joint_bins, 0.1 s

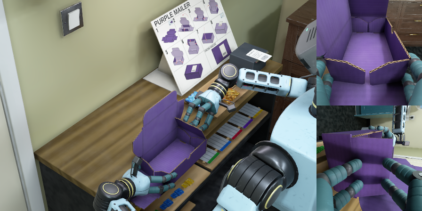R joints 37 41 -44 92 115 -67 -73, 465 -48 885, -9 92 -38, -4 38 92, 29, tips 19 -18 128, 19 27 131, -19 27 131, -19 -18 128. L joints 6 35 -9 94 107 -77 9, 443 146 830, 9 -95 -30, -100 -9 0, 112, tips 18 60 131, 19 -68 130, -19 -66 131, -19 61 133. Torso joints 631. Base. Camera -275 907 1879, 54 -58 -61, -73 -69 1

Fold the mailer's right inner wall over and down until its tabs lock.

135 131 124 134 120 125 142 70 128 129 128 128 128 128 128 128 128 128 130 128 128 128 128 128 128 128 128 220 128 128 128 128 128 128 128 128 128 128 128 128 128 128 128 128
